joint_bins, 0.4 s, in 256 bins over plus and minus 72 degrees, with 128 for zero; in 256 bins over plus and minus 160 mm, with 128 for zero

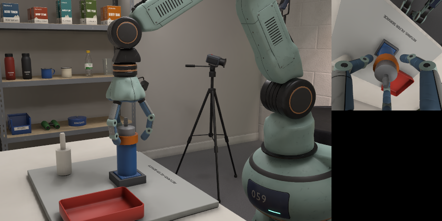R joints 19 14 99 4 59 -105, 435 -153 139, -1 0 -100, 10 99 0, 69, tips 0 -43 146, 37 21 147, -37 22 147. Torso joints 229. Base. Camera 891 564 367, -62 -76 -19, -78 63 0

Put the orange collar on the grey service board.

128 128 128 128 128 160 125 128 128 128 128 128 128 128 128 128 128 128 128 128
